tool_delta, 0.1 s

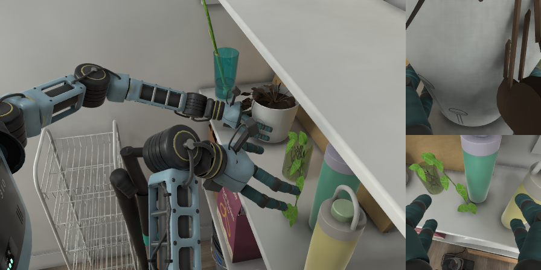R 122 464 479, 76 56 33, 40 0 -92, 101, tips 19 -59 131, 19 59 132, -19 59 132, -19 -58 132. L 191 624 883, 98 18 -12, -12 0 -99, 112, tips 18 64 130, 19 -66 131, -19 -59 133, -19 58 133. Camera 675, 0 61 79, 100 0 0

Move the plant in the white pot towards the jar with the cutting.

R500500499t500499500m500500500r500500500 L502501499500501500488t500467504i500556501m500551499r500450498
